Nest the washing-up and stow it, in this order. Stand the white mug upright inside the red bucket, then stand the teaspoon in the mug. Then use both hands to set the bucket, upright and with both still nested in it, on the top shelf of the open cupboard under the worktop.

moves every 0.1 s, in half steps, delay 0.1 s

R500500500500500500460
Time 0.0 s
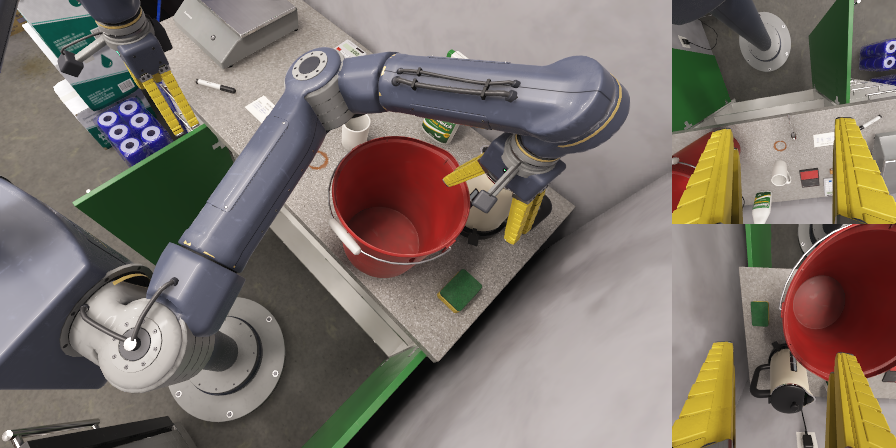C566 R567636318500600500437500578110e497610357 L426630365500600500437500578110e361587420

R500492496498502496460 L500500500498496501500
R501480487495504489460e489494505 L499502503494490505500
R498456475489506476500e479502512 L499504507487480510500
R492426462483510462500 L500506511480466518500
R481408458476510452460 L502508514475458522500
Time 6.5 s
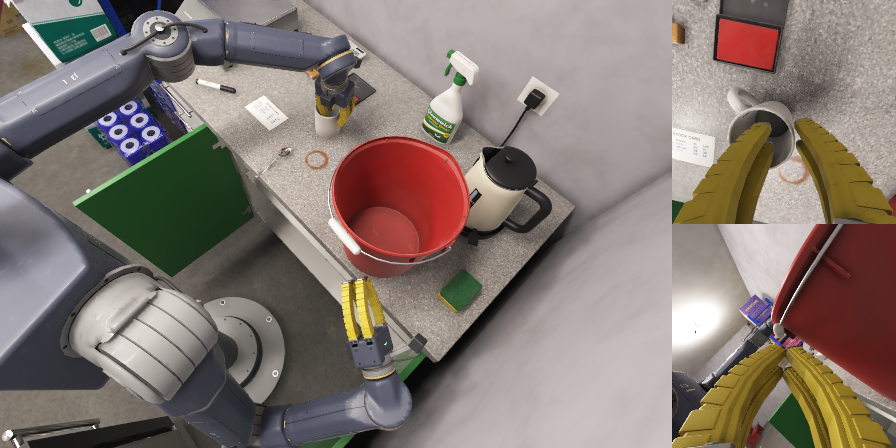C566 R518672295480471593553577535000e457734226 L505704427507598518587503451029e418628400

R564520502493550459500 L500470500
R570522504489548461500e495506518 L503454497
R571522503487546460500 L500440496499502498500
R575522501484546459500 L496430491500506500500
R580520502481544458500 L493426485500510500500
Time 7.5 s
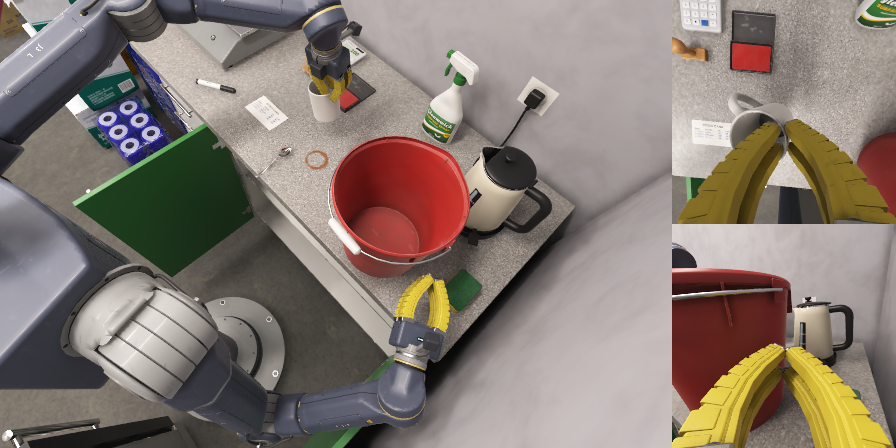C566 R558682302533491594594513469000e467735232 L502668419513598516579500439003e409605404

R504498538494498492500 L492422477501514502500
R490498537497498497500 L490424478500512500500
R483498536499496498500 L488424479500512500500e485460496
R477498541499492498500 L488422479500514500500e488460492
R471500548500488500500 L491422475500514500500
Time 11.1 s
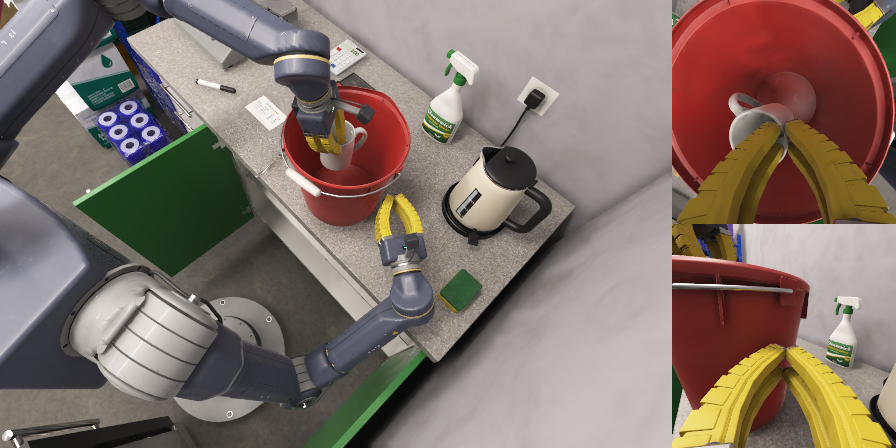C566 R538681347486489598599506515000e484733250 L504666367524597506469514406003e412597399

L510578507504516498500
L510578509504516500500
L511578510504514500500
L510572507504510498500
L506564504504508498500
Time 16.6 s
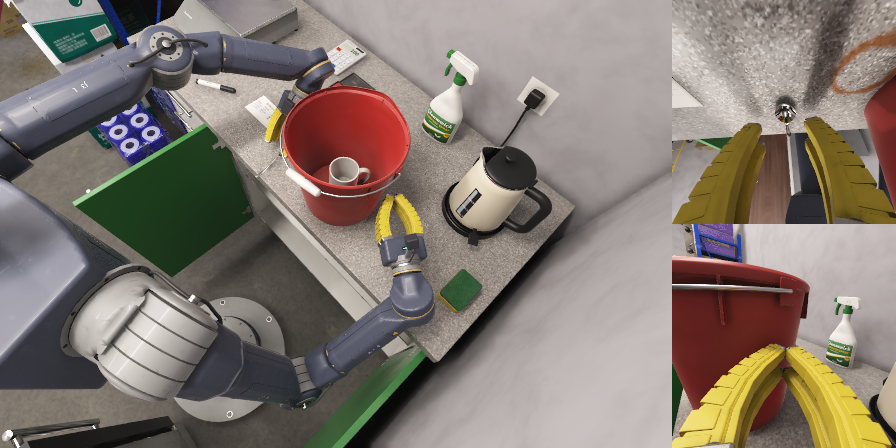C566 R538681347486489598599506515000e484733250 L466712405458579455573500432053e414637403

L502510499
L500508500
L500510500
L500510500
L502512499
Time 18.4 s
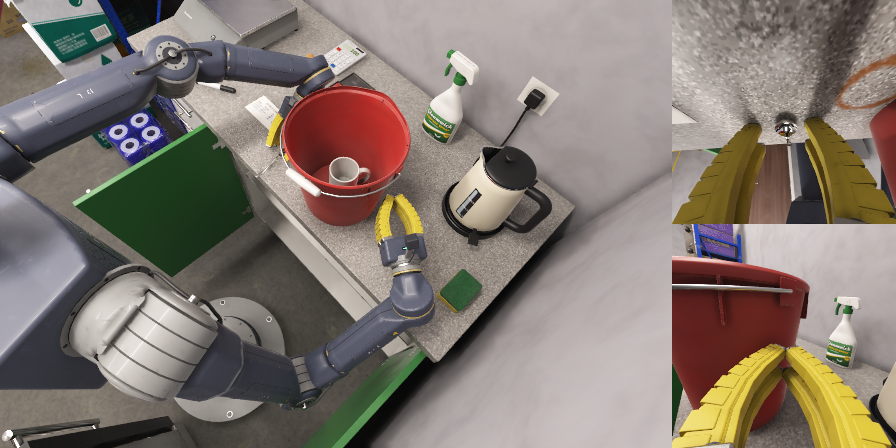C566 R538680347486489598599506515000e484733250 L466717405458579455573500432053e415641401

L500506500500500500490
L500506500500500500490
L500506500500500500460
L500506500500500500490
L499506498498500501490
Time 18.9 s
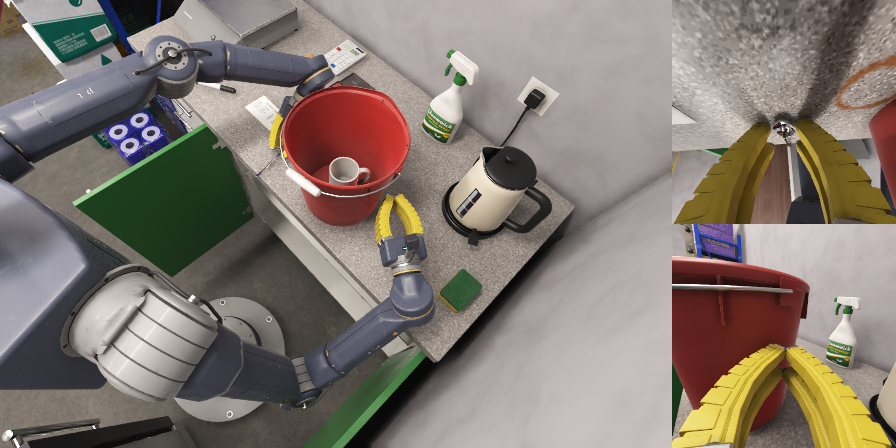C566 R538680347486489598599506515000e484733250 L466716405458579455573500432015e415641401

L497506499498500501493
L497506499500500500495
hold
hold
hold
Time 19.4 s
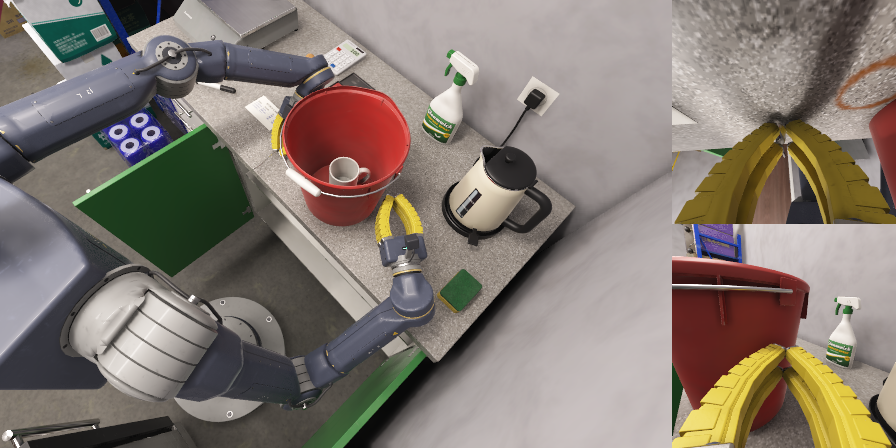C566 R538680347486489598599506515000e484733250 L466717405459579455573500432004e415641401

hold
hold
hold
hold
L500486500
L500464500500502500500
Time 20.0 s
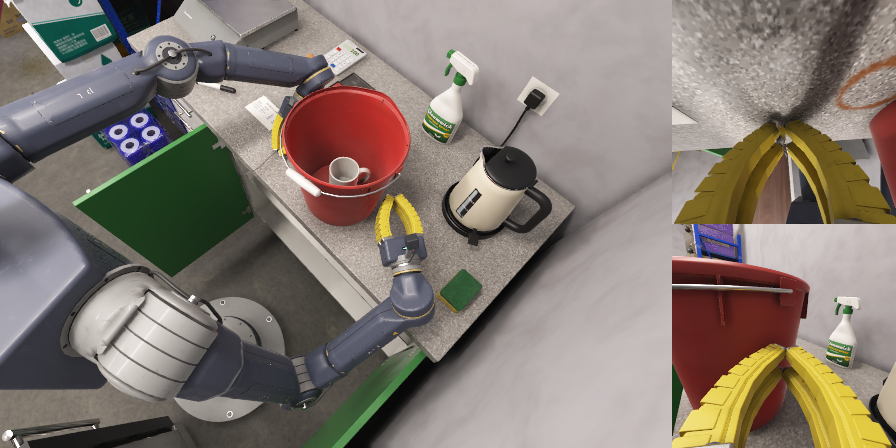C566 R538681347486489598599506515000e484733250 L466715405458579455573500432002e415640402

L498438501498506496500
L499416503499510492500
L498400510500516485500
L498390510500524480500
L497384512500528476500
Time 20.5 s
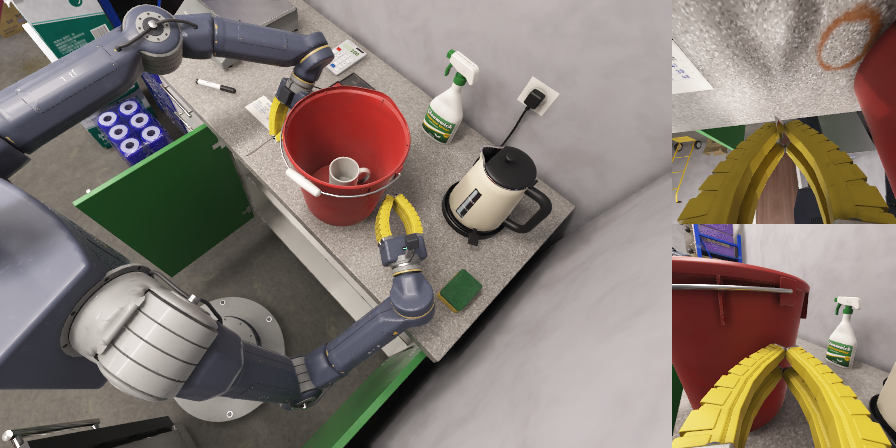C566 R538681347486489598599506515000e484733250 L466695407461583460565494425001e408620408

L498384510499530474500
L501384508499530474500
L506384504499532474500
L517386494499532472500
L528390483499534472500
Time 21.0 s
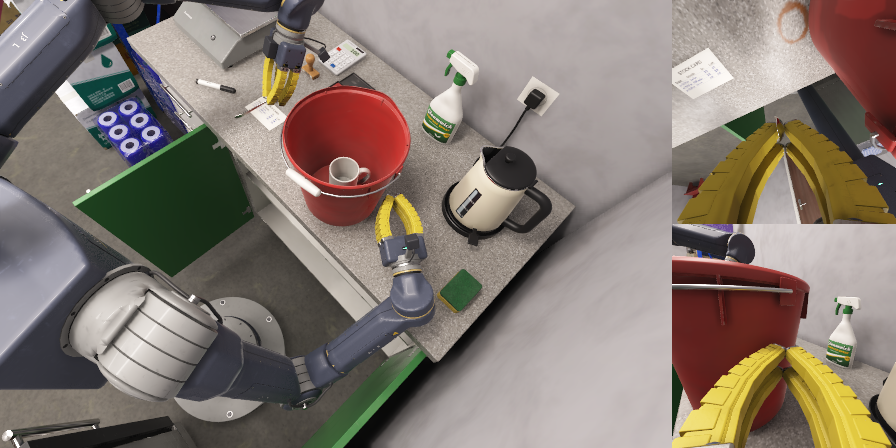C566 R538681347486489598599506515000e484733250 L467663408473591470537481409001e398597409

L538396472499534472500
L548404461500534471500
L559414452500534471500
L569424443499532472500
L573434437499532474500
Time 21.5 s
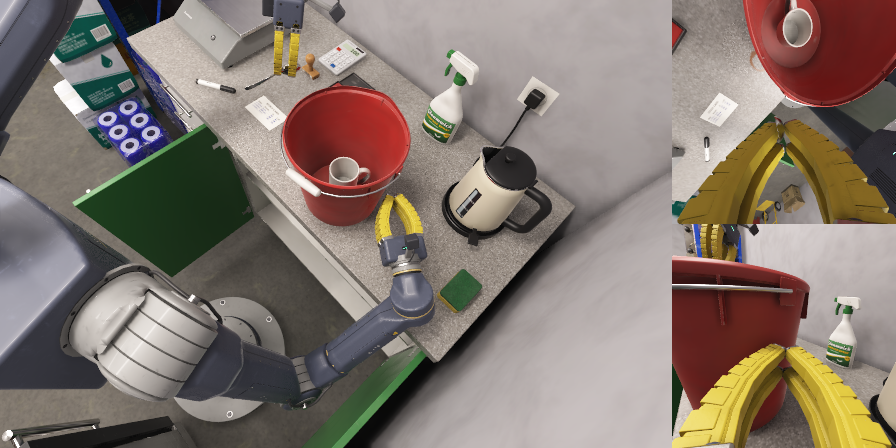C566 R538681347486489598599506515000e484733250 L482634396492597476496476403001e401584401

L575444433501532473500
L579466432500534470500
L579492436499536468500
L569530449500534470500
L556560459500532471500
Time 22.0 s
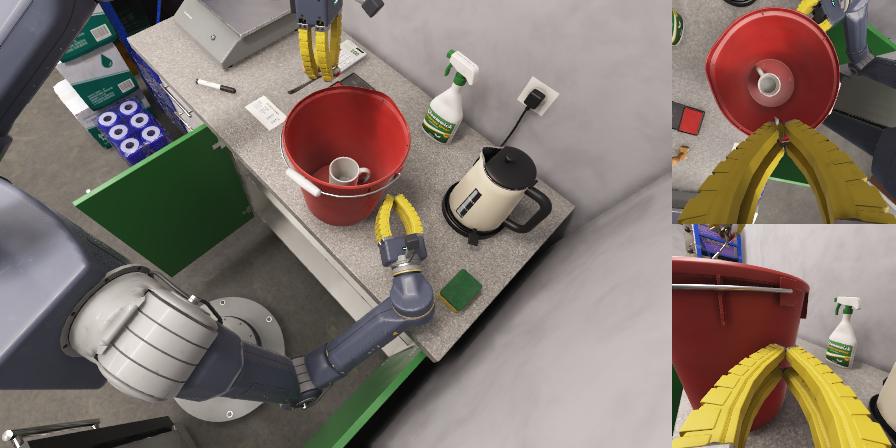C566 R538681347486489598599506515000e484733250 L501627380509597477462482409001e411585393

L541580473498526475500
L529586482497522479500
L525590487498520481500
L525588487500520480500
L523588488501520482500
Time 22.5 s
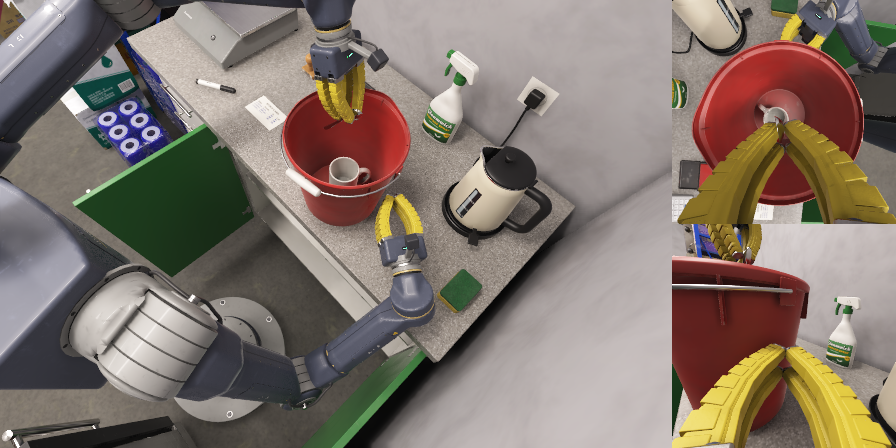C566 R538681347486489598599506515000e484733250 L512651374524593472437493423001e412603401

L523584488500518485500
L519568489501514487500
L512546492500510489500
L505524496
L502508499499502498500
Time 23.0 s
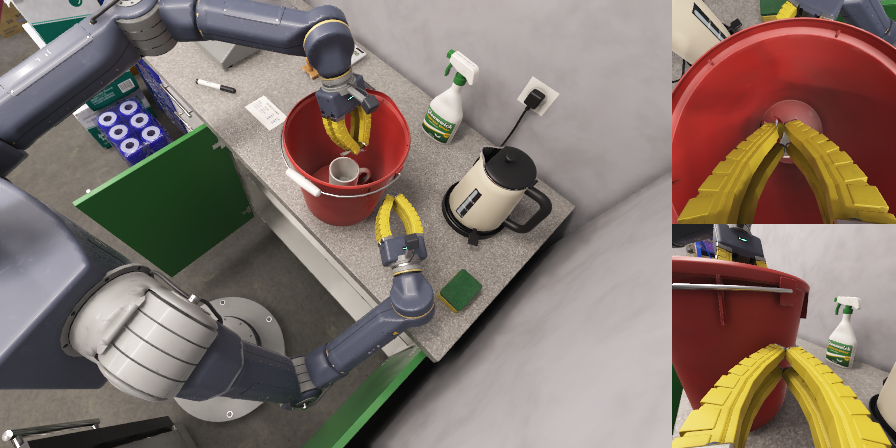C566 R538680347486489598599506515000e484733250 L516667371530590469428500431001e413616403

hold
hold
L495512498500498500500
L491526495e493524510
L493542499
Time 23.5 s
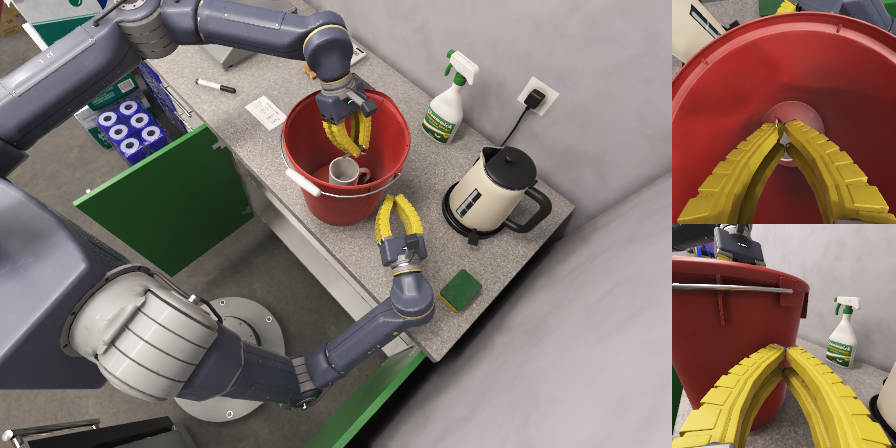C566 R538680347486489598599506515000e484733250 L515669371530590469428500431001e412619404

L497552503
L498558505
L498558505
L497554503
L497550503
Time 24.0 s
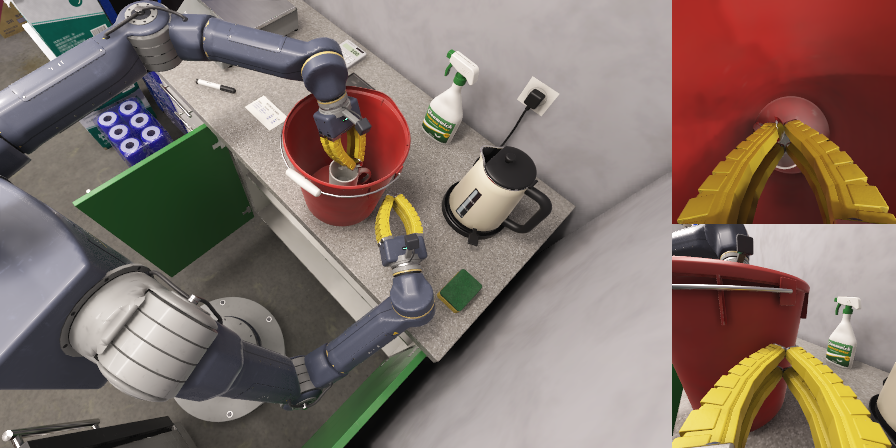C566 R538681347486489598599506515000e484733250 L514685372530590469428500430001e412629405

L499538503
L500526500500500500524
L500514500
hold
L500500500
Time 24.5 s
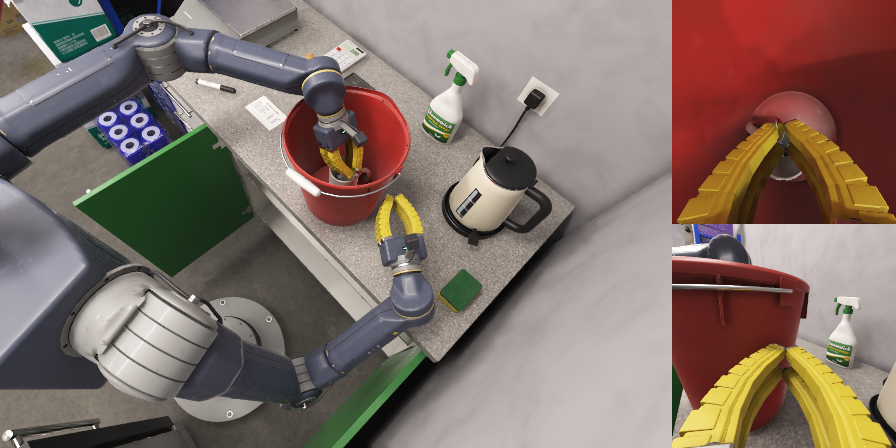C566 R538681347486489598599506515000e484733250 L514692372530590469428500430001e411633405

hold
hold
hold
hold
hold
hold
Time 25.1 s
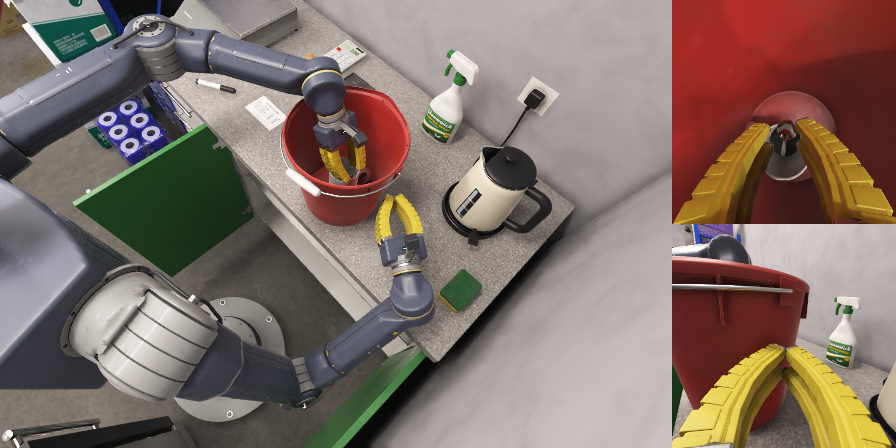C566 R538681347486489598599506515000e484733250 L514691372530590469428500430031e411632405

hold
hold
L498486501
L494468505
L488440512
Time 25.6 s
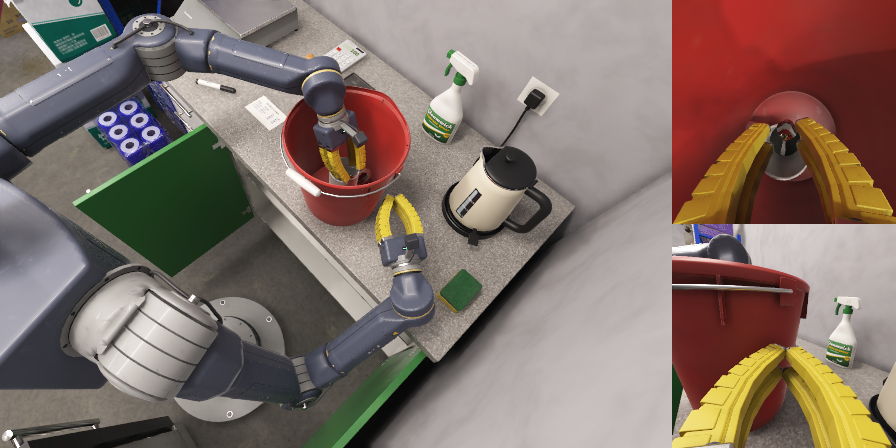C566 R538681347486489598599506515000e484733250 L514689372530590469428500430031e411630406

L486416517
L490396517
L496388515500498500469
L500390530499496494500
L503398551494494487500
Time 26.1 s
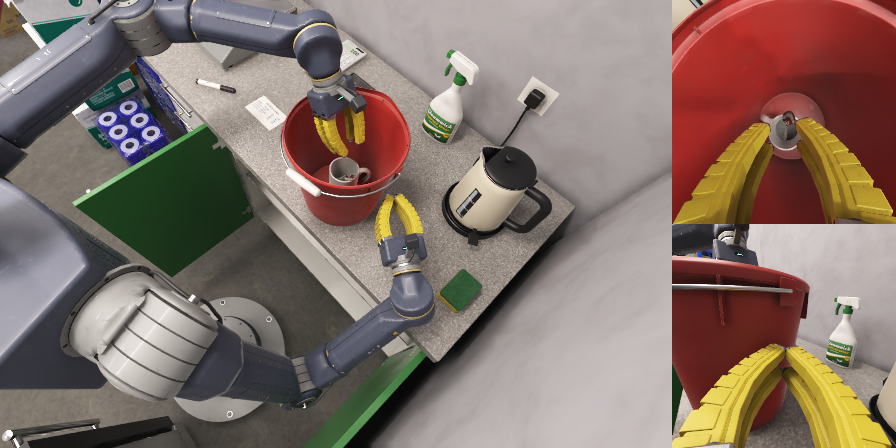C566 R538681347486489598599506515000e484733250 L512661378533589469429502429031e407613408

L508412571482490475500
L513426582473488464500
L511446589466486458500
L507462589461484456500
L499484590460484454500
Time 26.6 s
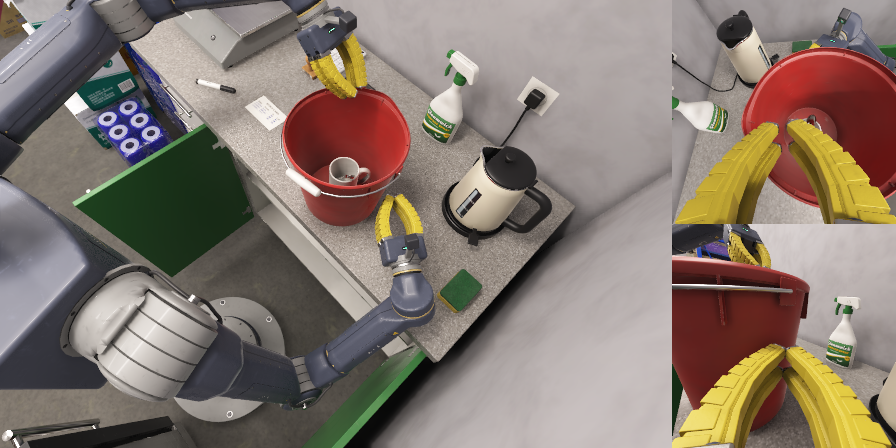C566 R538681347486489598599506515000e484733250 L514642399562565455439503421000e394623417

L491506594462482454500
L479540586461480456500
L468568571462480458500
L458592543466484463500
L450604511472488467500
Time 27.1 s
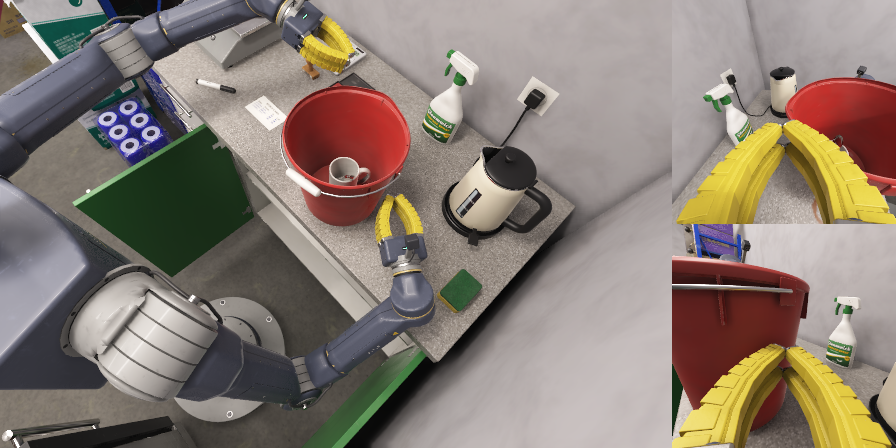C566 R538681347486489598599506515000e484733250 L507653420586519453453496412000e376662420

L445604485478490470500
L441598471483490472500
L445586456488494477500
L456570445492496482500
L472546451497498488500
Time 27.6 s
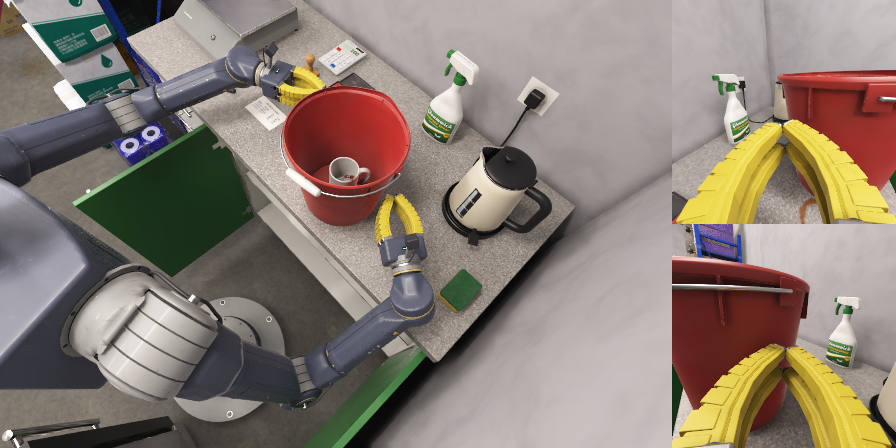C566 R538681347486489598599506515000e484733250 L493676412591494458458493410000e359697406

L485524467499502494500
L494508483
hold
hold
hold
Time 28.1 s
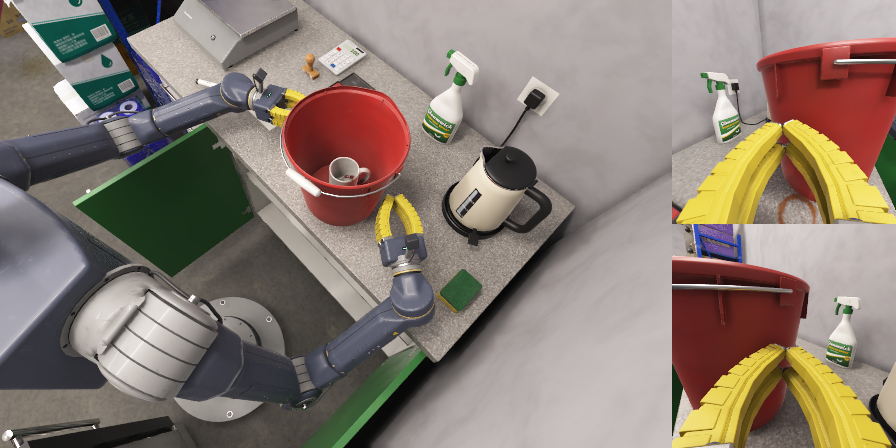C566 R538681347486489598599506515000e484733250 L490680406590490458457494410000e357702403

R491500500 L504500494
R479500498 L508500488
R473500499 L511500484
R474498501 L512500482498500501500
R480500505 L512502482
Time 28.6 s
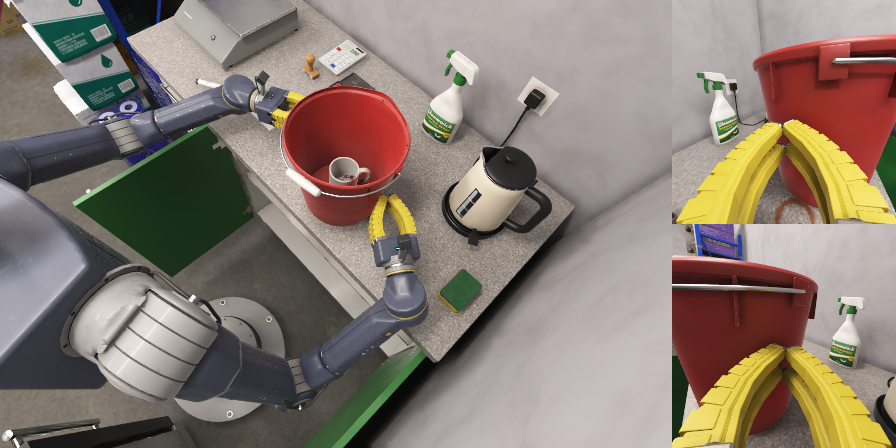C566 R532680347486489598599506515000e480734249 L493680403590490458457493410000e358702402

R487500510 L511500484
R490500513 L509500490
R492500512 L509500490
R491500510 L508500488
hold
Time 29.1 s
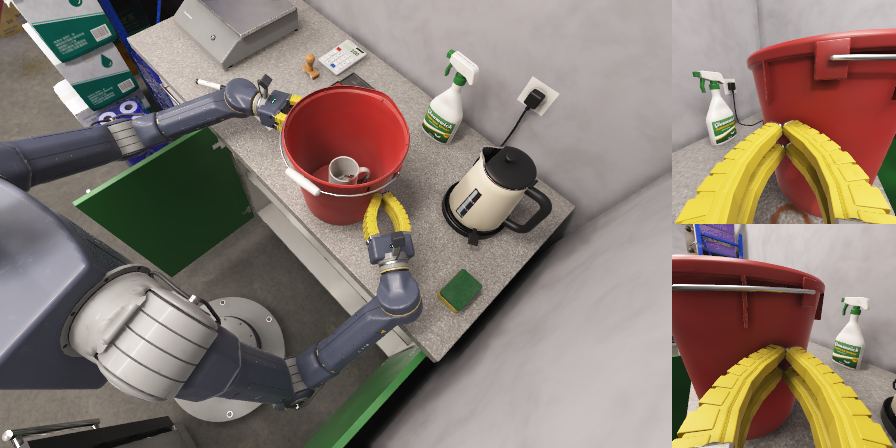C566 R531680348486489598599506515000e479735250 L494681401590490458458493410000e359703401

hold
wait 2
R493492508 L506492489
R490484507 L502482486
R486472504 L497470484
R483466501502498499500e509498511 L493464479
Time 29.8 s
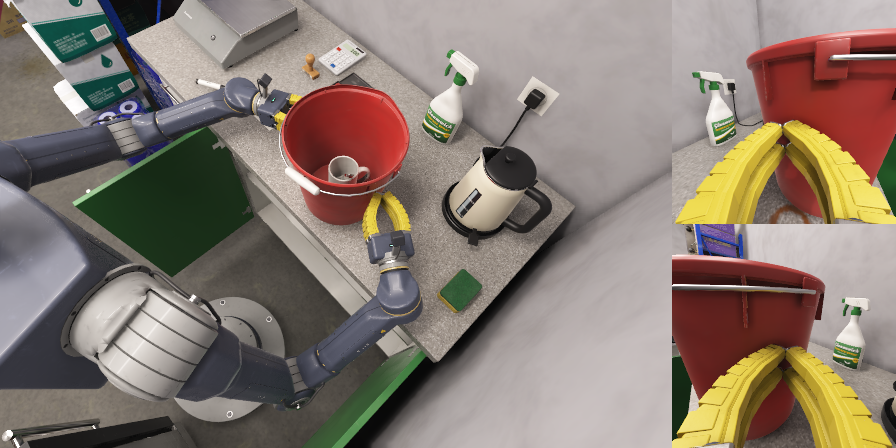C566 R530678348486489598599506515000e480734250 L493678401590490458458494410000e358701403

R476472500502494499500e508498507 L483472477499502498500
R467484499501488497500e504498500 L473484473501504497500
R456492495502484499500 L459492468
R448496492500480500500 L448496462499504498500
R437496491502476499500 L434496455501506497500
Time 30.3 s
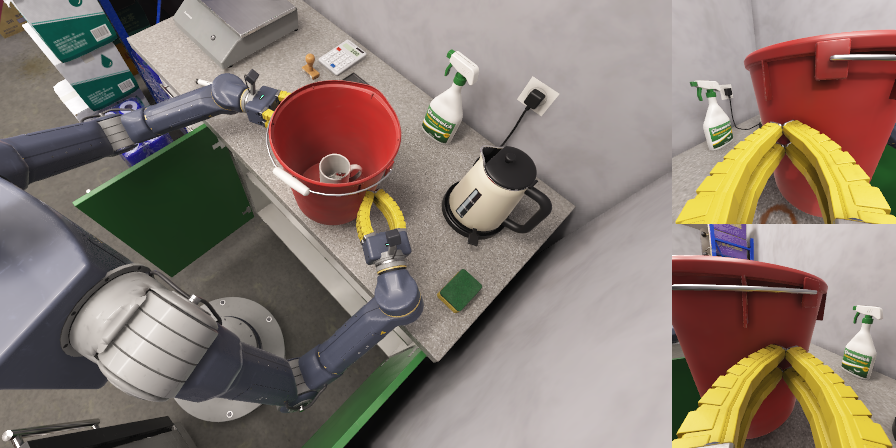C566 R523674345476489597597505524000e482733247 L484674396590490457456494410000e348702404

R430498490502472499500 L426496452501506497500
R425496490502470499500 L421496450501506497500
R425496490502470499500e501498493 L421498450501506497500
R424498488502470499500e498500496 L423496449501508497500
R424498488502470499500e498500496 L423496449501508497500
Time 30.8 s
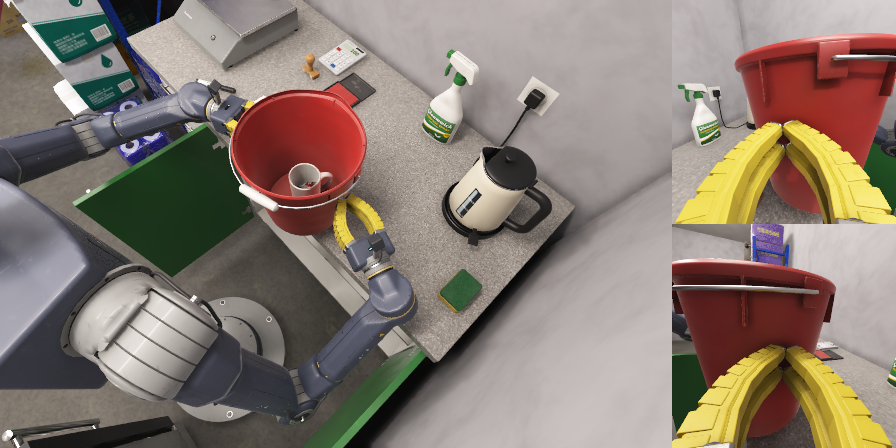C566 R504674340450488586586503551000e482733242 L459674385587489452451496413000e326704400

R424498488502472499500 L423496449501506497500
R423496489501472497500 L422498452501506497500
R423496489501470497500 L423498451501506497500
R425498490502472499500 L428498451501506497500
R432502491502476499500 L437500456
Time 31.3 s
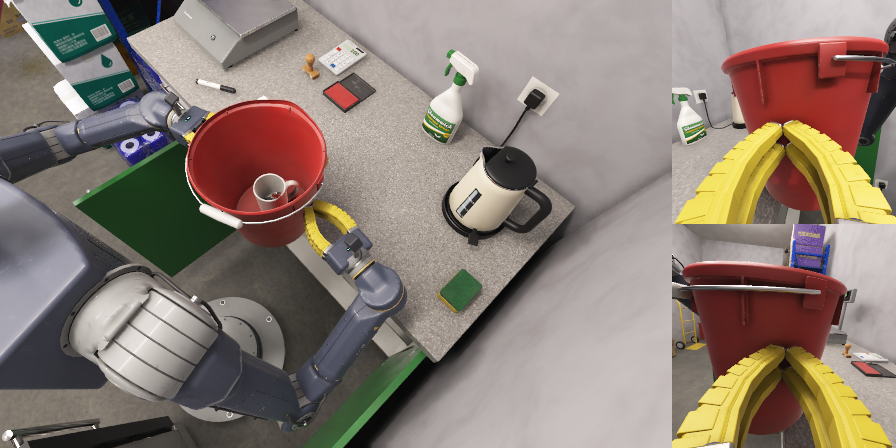C566 R485674335429488569570501572000e483732240 L437674373585488448447498415000e304704393

R440506494502482499500 L445504461
R450516501501490502500e473510503 L453516468500496500500
R455526507e462512497 L456528471500488500500
R466536511498502501500e457512491 L466536478499484498500
R474544516498508501500 L474542481500480500500
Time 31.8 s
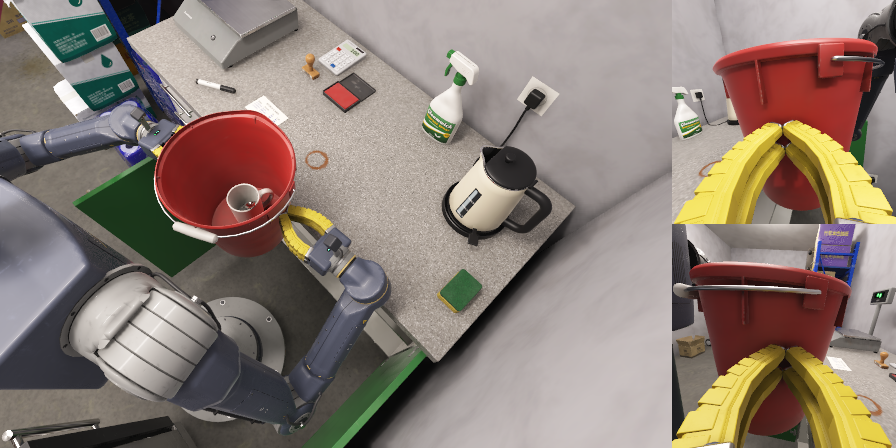C566 R475680334424488563564501577000e477733237 L422680367588488454454499411000e287704382

R479552521496514502500 L478550486498476501500
R479558522496518502500 L476558486498472501500
R479560522496518502500 L478562486498470501500
R478562525495518502500 L476562486496468500500
R478564523495518502500e426508491 L478564486496468500500
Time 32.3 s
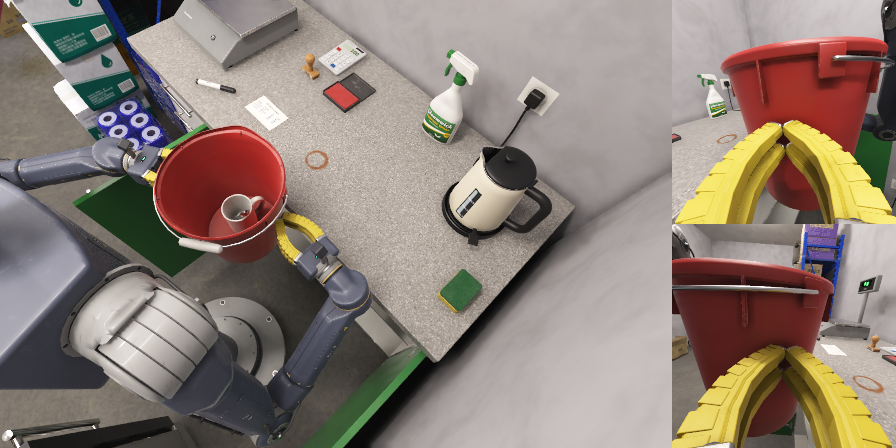C566 R472696339434489574574505567000e462735231 L414696365597488479478498402000e273708358

R479566521496518502500 L481568487498470501500
R477574517496516502500 L484574488498470501500
R478580510496514502500 L486580484496472502500
R480582500498510501500e440496483 L493584484496476502500
R482584493498508501500 L500584485496480502500
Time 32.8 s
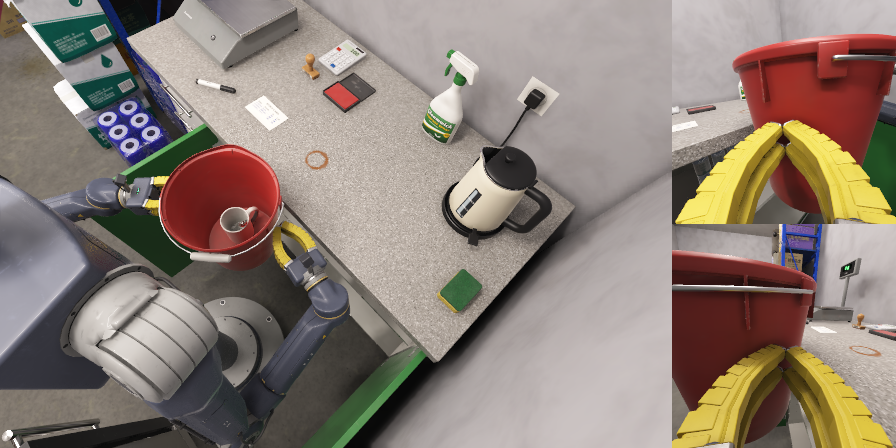C566 R469717340445491583583507556000e446735227 L408717362599489504504496400000e272716321

R484584488 L504584485496484502500
R485584485500504500500 L506584484496488502500
R486584484e475496489 L510586487497488499500
R488584483500502500500 L510586487497488499500
R491584484499504503500 L514584487496486502500
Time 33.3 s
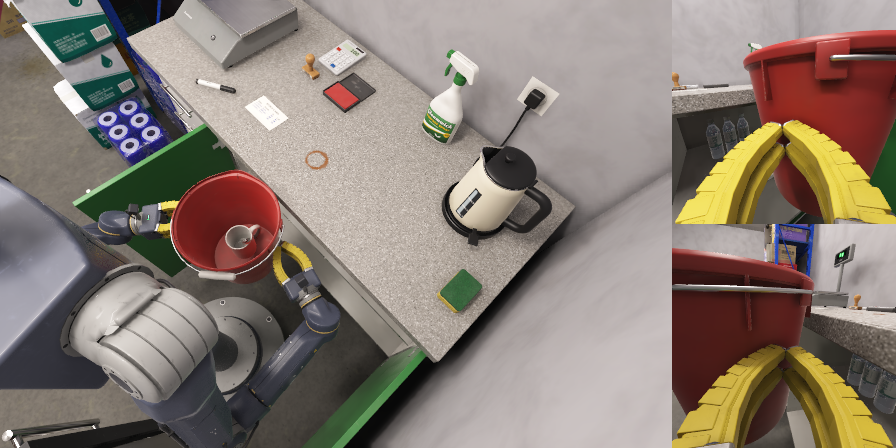C566 R468739336448490585585506553000e440734222 L407739359598489516515494401000e284722298

R492584486498504501500 L516584491496486502500
R492584488498504501500e496502506 L517584490496486502500
R496582491e499504513 L518580492496486502500
R494572492500502500500 L519570494496488502500
R493558494500502500500 L519558494498490501500
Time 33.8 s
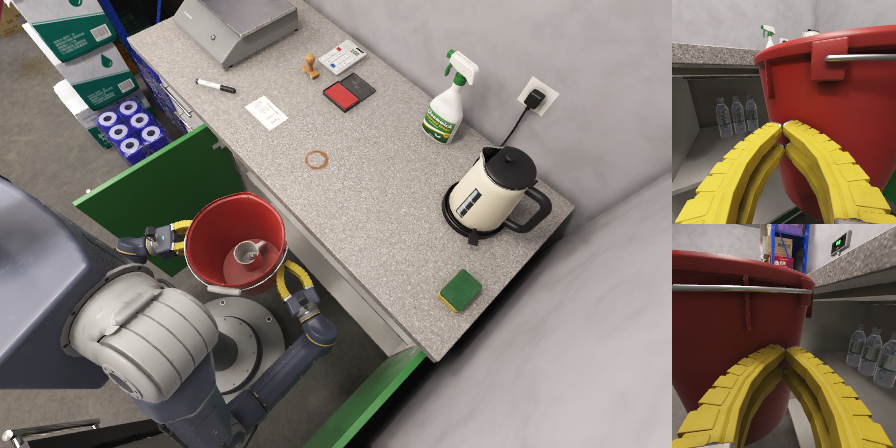C566 R469763330451490587587507549000e442734223 L408764358595491529529492405000e300727286

R493538499 L515538495498494501500
R493522503498502501500 L514522496
R492510506 L514508496500498500500
L511500495
hold
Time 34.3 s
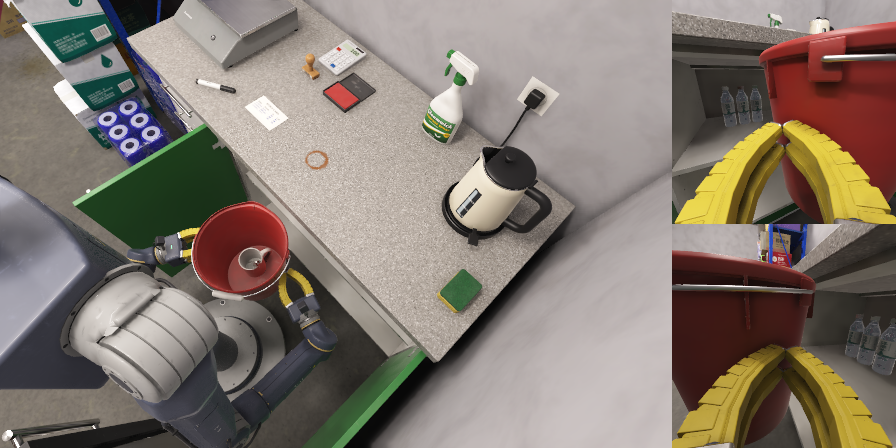C566 R469770329453490588587507548000e443734224 L409770357594492533532492406000e305728284

hold
R496498511 L518496501
R506498517500502500500 L526496508
R518498529500506500500 L538496520499502498500
R530498537499508503500 L551498530
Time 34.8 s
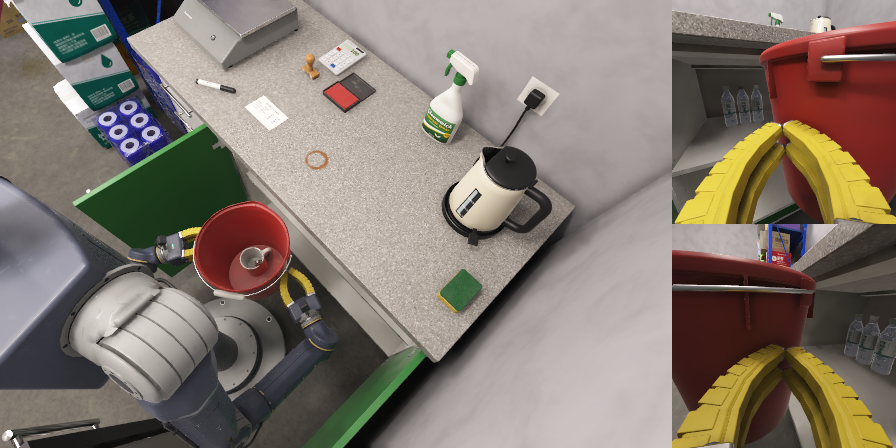C566 R471770331454491588588506547000e444735226 L411770359594492533532492406000e307730287

R544498548499510503500e510514546 L565498543500504500500
R554498557500512500500e514516555 L576496552
R559498563498512501500e517514558 L581496558500504500500
R561498563499514503500 L583496559
R562500564499514503500 L584496561499502498500
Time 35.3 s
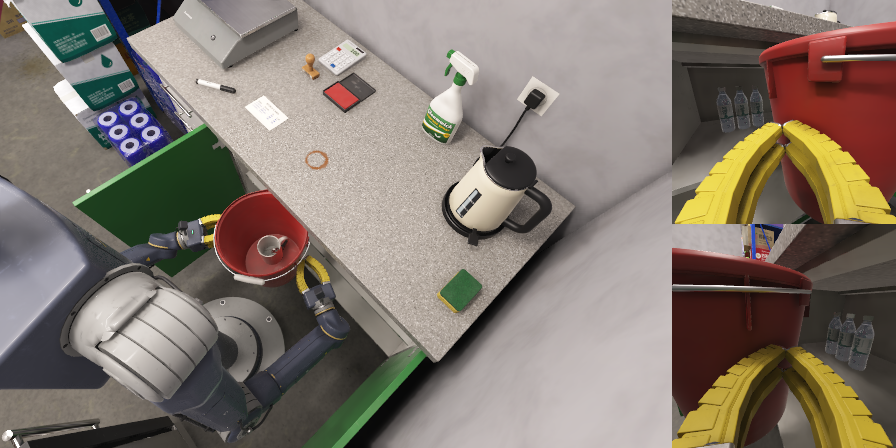C566 R489770345464491593593508537000e450738239 L430770376595492530529492405000e318737303

R563500564498514501500 L585496558499504498500
R563498564498514501500 L586496560500504500500
R562498564499514503500 L584496561500504500500
R562498566499514503500e521502567 L585498558
R562498566498514501500 L585496558500502500500
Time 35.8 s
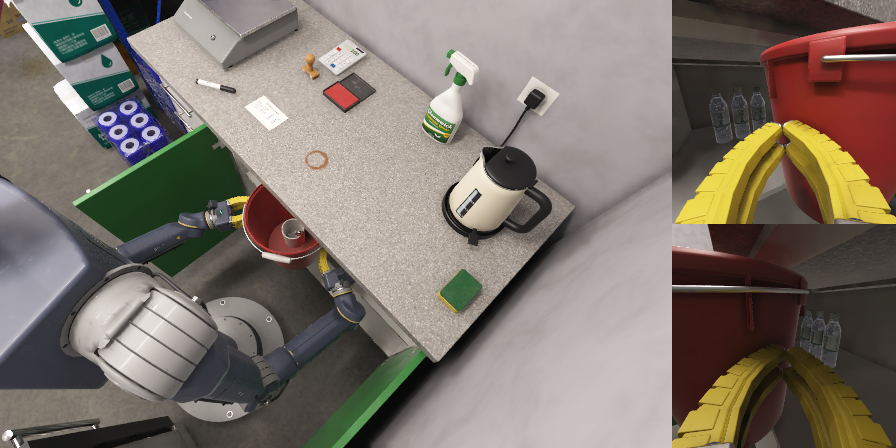C566 R508771360476492597597509525000e460740255 L450771393596491527526491404000e336741323

R562498564498514501500 L585496558500504500500
R563498564498514501500 L585496558500504500500
R562498564498514501500 L585496558500504500500
R559498563499514503500 L582496555
R551500556499512503500e524488564 L575496550500502500500
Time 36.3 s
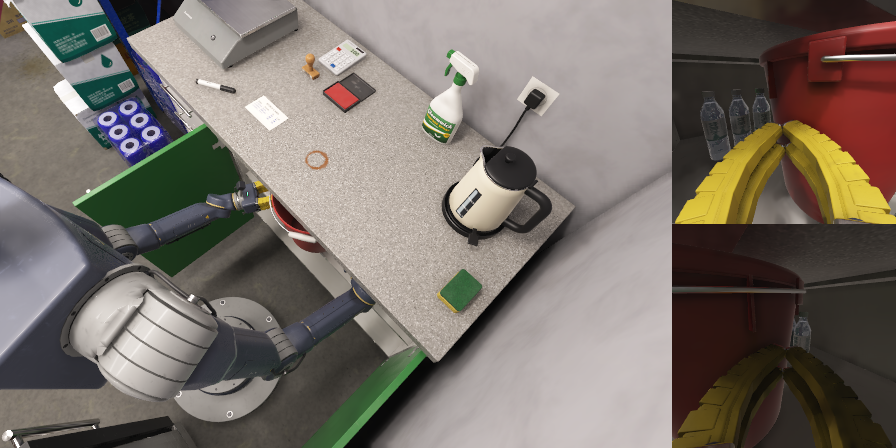C566 R527771375489493599599509512000e471737271 L469771410597491524524491403000e357737342

R542500549498510501500 L566496540500502500500
R531504539498508501500 L552500529500502500500
R521512532499506503500 L541508519500502500500
R508520523 L530518508
R498526514 L521524502
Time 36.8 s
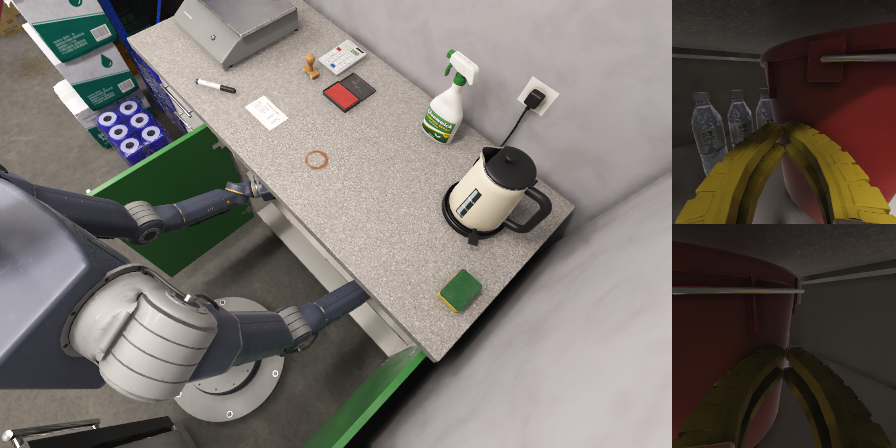C566 R536773383495493600599510505000e478733282 L479774419597491523523491403000e372730355

R493524510 L515522495
R493516510 L513514494
R493508510500500500500
R491502509 L513498494
hold
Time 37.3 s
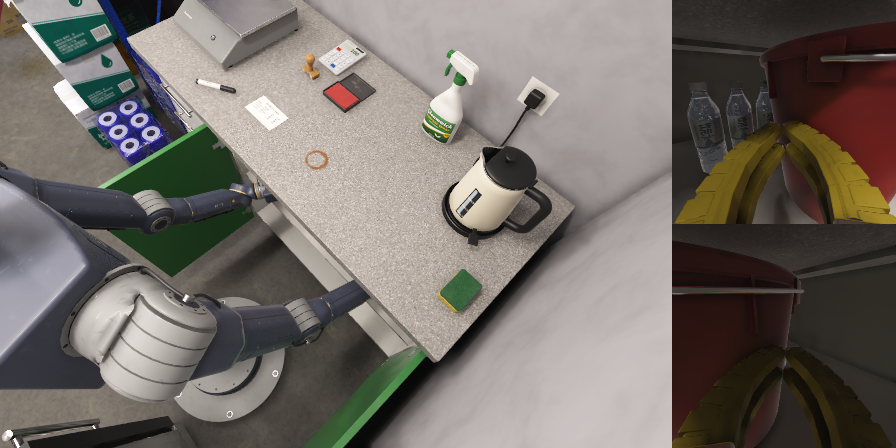C566 R537778383496494600599509505000e481732284 L480778419597491523523491403000e377727359

hold
R501500502 L502498499
R509500491 L487498501
R508498464 L466500493
R495500434 L447502475
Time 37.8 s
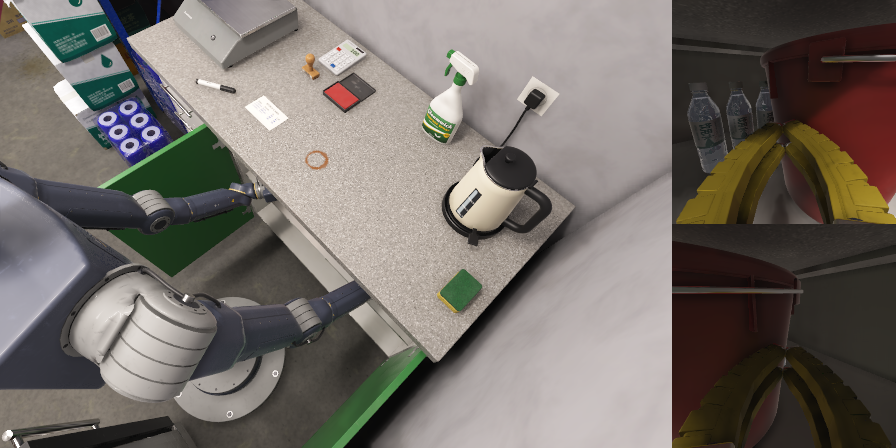C566 R538778380495493600599510505000e482732282 L477778419597491523522491403000e372730356

R471500416 L441500447
R452500412500500500540e426530417 L443498427500500500540
R441498412503500501540 L441498421500500500540
R439498413503500501540 L433498429501500497540
R438494416502500499540 L424494442501500497540
